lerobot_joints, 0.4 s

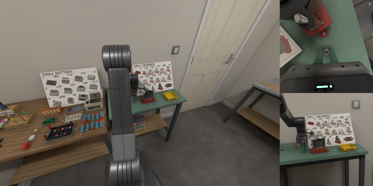R joints 9 38 83 0 58 103, 553 -143 865, 0 0 -100, -93 38 0, 21. Torso joints 370. Base. Camera -84 -23 1427, 78 -21 -59, -26 -97 0
{"j1.pos": 8.9, "j2.pos": 38.1, "j3.pos": 83.4, "j4.pos": -0.2, "j5.pos": 58.2, "j6.pos": 103.4, "grip.pos": 19, "t1.pos": 370.0, "forward.pos": 0.0, "left.pos": 0.0, "turn_left.pos": 0.0}

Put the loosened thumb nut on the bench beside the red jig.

{"j1.pos": 8.9, "j2.pos": 38.2, "j3.pos": 83.2, "j4.pos": -0.1, "j5.pos": 58.5, "j6.pos": 103.4, "grip.pos": 30, "t1.pos": 369.9, "forward.pos": 0.0, "left.pos": 0.0, "turn_left.pos": 0.0}
